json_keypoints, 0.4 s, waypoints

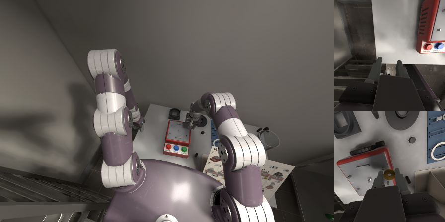R 485 -21 169, 1 0 -100, 3 -100 0, 31. L 333 301 251, 0 0 -100, -16 -99 0, 39. Base. Camera 14 22 965, 57 16 -81, 28 -96 0
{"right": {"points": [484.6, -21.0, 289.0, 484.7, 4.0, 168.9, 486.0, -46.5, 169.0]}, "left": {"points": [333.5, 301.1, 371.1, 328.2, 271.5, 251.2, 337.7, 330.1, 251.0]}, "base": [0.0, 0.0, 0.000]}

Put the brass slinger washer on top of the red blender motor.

{"right": {"points": [453.2, 52.8, 287.0, 452.8, 62.9, 167.0, 454.5, 43.0, 167.0]}, "left": {"points": [333.6, 300.4, 371.0, 328.5, 270.9, 251.0, 338.5, 329.5, 250.9]}, "base": [0.6, 0.2, 0.000]}
